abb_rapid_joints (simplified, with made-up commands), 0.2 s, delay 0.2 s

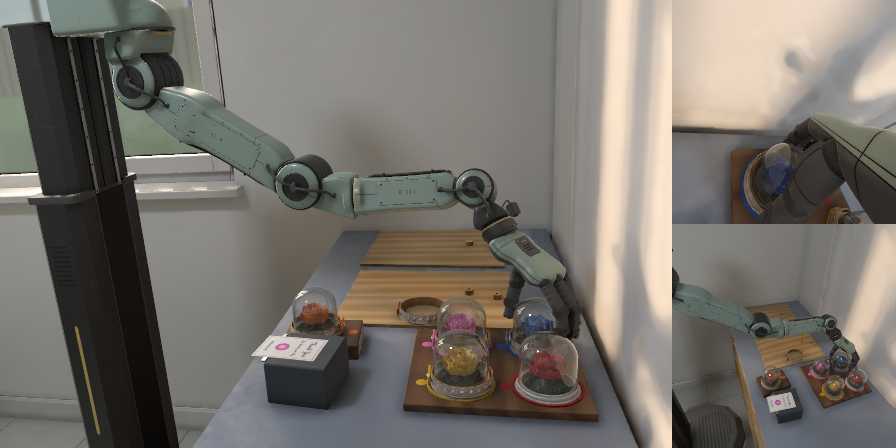R joints 8 52 42 -21 -63 36, 866 -158 69, 0 0 -100, 77 -64 0, 106, tips 20 -6 149, 27 119 150, 5 119 150, -16 119 145. Torso joints 640. Base. Camera 750 -1186 550, -22 94 -27, 97 21 -8
MoveAbsJ [7.9,51.7,42.2,-20.8,-62.9,36.2], v10, fine, tool0;
g_MoveTo 106.1;
Set_thumb [19.5,-6.4,148.9];
Set_index [27.4,118.9,149.9];
Set_middle [4.8,118.7,149.9];
Set_ring [-16.1,119.2,145.4];
Set_torso [640.1];
Set_base [0.0,0.0,0.0];

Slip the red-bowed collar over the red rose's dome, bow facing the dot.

MoveAbsJ [7.3,49.3,57.5,-19.4,-75.4,32.0], v400, fine, tool0;
Set_thumb [19.8,-5.8,148.9];
Set_index [27.4,118.2,150.0];
Set_middle [4.8,118.5,149.9];
Set_ring [-16.0,118.5,145.3];
Set_base [-0.1,0.0,0.0];
